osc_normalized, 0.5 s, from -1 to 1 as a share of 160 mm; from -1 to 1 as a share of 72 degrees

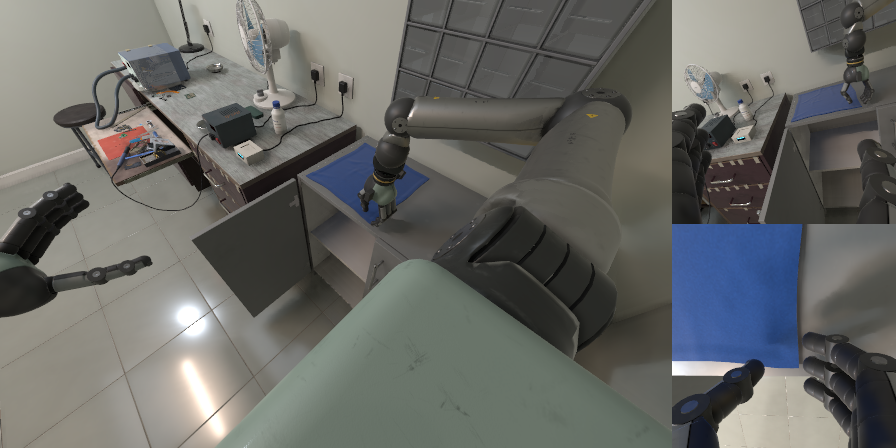R 387 -479 836, 10 0 -100, -99 -1 -10, 33, tips 0 -26 145, 23 25 147, 0 25 147, -23 25 147. L 528 49 1088, 22 -97 -8, -89 -16 -43, 126, tips 0 76 145, 23 -74 147, 0 -74 147, -23 -74 147. Camera 109 -54 1391, 45 -44 -78, -69 -72 0

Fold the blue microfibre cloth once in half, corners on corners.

[0.009, 0.000, -0.049, 0.003, 0.016, -0.006, 0.47, 0.000, 0.000, 0.000, 0.000, 0.000, 0.000, 0.000, 0.000, 0.000, 0.000, 0.000, 0.000, -0.001, 0.000, 0.000, 0.000, 0.000, 0.000, -1.00, 0.000, 0.000, 0.000, 0.000, 0.000, 0.000, 0.000, 0.000, 0.000, 0.000, 0.000, 0.000]
